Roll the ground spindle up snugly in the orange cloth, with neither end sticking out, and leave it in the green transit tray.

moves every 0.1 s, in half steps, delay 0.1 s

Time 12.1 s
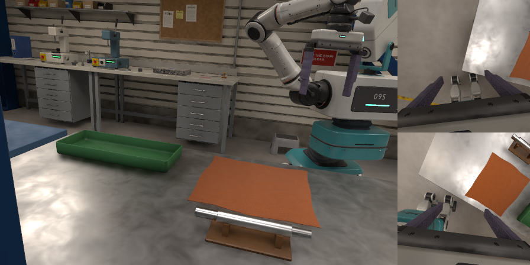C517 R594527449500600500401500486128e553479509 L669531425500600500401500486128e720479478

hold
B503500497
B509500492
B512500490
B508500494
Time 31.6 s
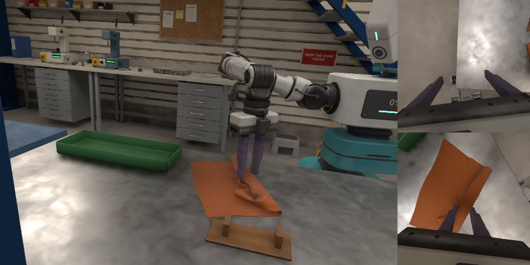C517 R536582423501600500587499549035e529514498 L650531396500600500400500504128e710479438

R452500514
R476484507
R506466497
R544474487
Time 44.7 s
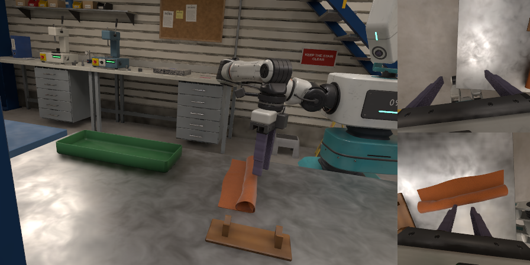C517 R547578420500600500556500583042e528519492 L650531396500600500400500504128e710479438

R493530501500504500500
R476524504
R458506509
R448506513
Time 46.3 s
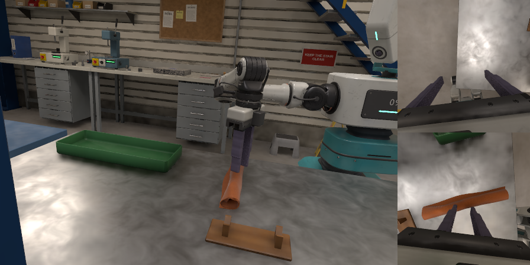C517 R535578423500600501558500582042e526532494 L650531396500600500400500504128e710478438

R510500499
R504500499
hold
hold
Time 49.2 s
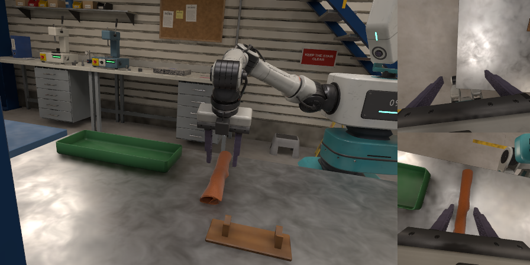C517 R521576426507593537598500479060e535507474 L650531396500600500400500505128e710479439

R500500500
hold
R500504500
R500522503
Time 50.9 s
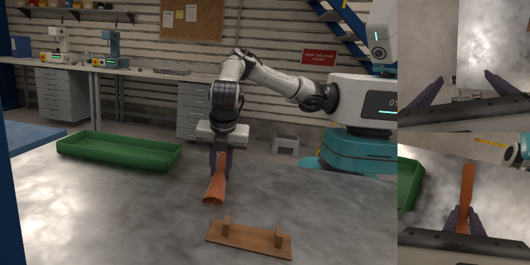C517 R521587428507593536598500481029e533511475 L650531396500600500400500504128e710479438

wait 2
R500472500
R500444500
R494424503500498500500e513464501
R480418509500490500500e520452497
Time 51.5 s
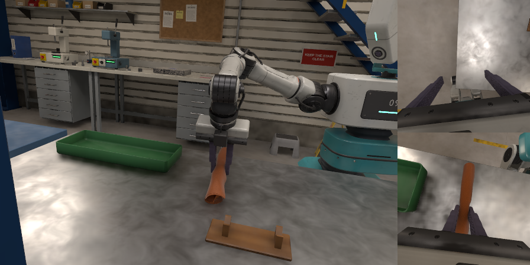C517 R521580428507593536598500481028e534507476 L650531395500600500400500504128e710479438

R446442520501470501500e520456500
R412472534501450501500e510474510
R393492543500442500500e494498523
R388496544500440500500
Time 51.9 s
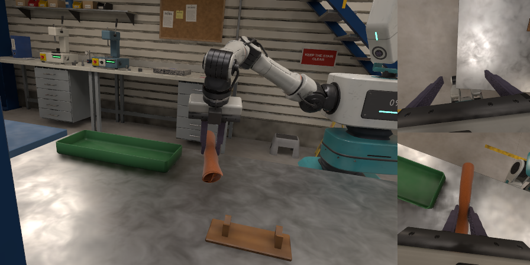C517 R509570432499593537600500502028e536501478 L650531395500600500400500504128e710479438

R388498541501438501500
R388496541501438501500
R390496543503438500500
R391496541503438500500
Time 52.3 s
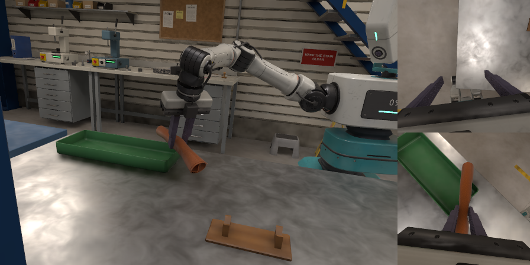C517 R482571443481593531586500551028e532507488 L650531395500600500400500504128e710479438

R391496538501438501500
R391494538501438501500
R393494537501440501500
R397498535501442501500
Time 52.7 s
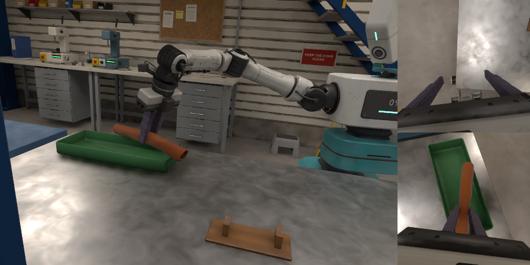C517 R457571452470593520554500584028e530513493 L650531396500600500400500504128e710479438

R418514528501452501500
R443530520501466504500
R470544507501482504500
R492550500
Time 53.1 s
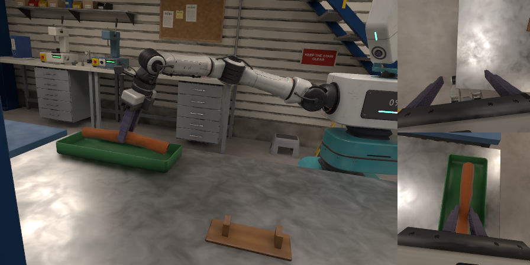C517 R441577458464593509525500597028e528520493 L650531396500600500400500504128e710479438

R501540496
R503522497500500500500
R503506500
R501500499
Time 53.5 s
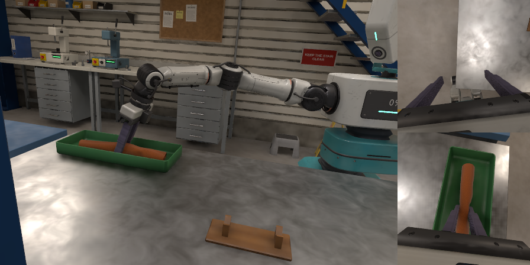C517 R441585457464593509524500597028e527523494 L650531396500600500400500504128e710479438

hold
hold
R500496500
hold
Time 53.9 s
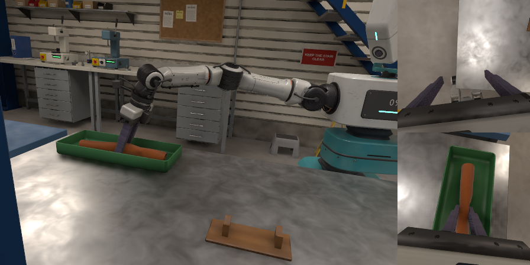C517 R441585457464593509524500597028e527523493 L650531396500600500400500504128e710479438

hold
hold
R500496500
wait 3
R501496499500500500522
R500500500
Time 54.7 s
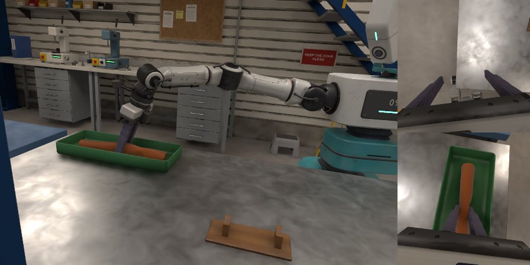C517 R441585457465593509524500597028e527523493 L650531396500600500400500504128e710479438

hold
hold
R500500500
R500488500
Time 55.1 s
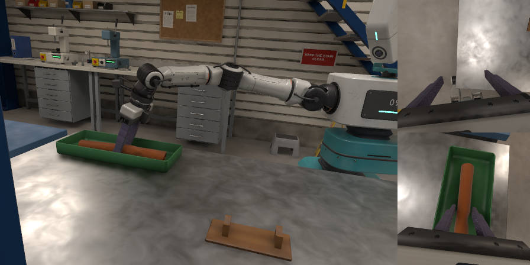C517 R441585457464593509524500597050e527523493 L650531396500600500400500504128e710479438

R501468499
R500448500
R499434501
R500424500
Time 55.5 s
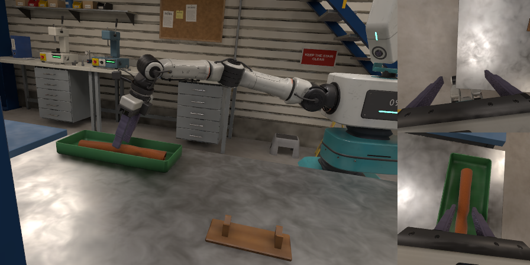C517 R441575457464593509524500597050e528518491 L650531396500600500400500504128e710479438

R501418499
R500424500
R500440500
R500464500
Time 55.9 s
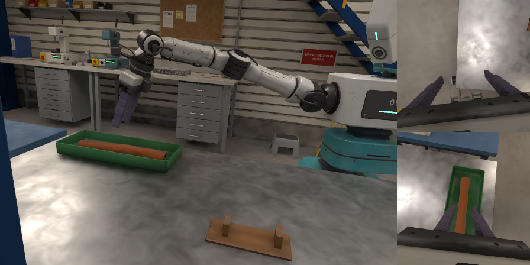C517 R441559457464593509524500597050e531511484 L650531396500600500400500504128e710479438

R500486500
hold
hold
hold
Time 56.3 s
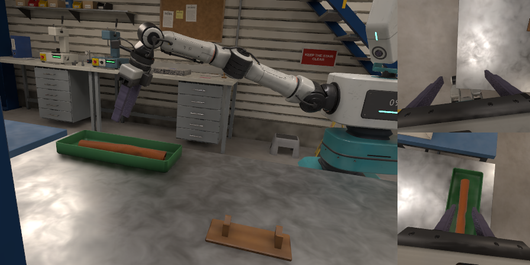C517 R441557457464593509524500597050e531510482 L650531396500600500400500505128e710479438

hold
hold
hold
hold
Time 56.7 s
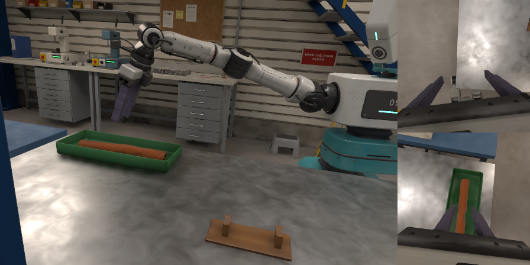C517 R441557457464593509524500597050e531510482 L650531396500600500400500504128e710479438

hold
hold
hold
hold
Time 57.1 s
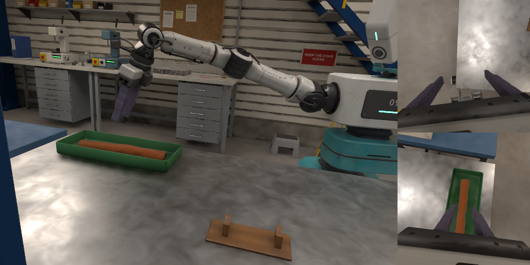C517 R441557457464593509524500597050e531510482 L650531396500600500400500504128e710479438

done
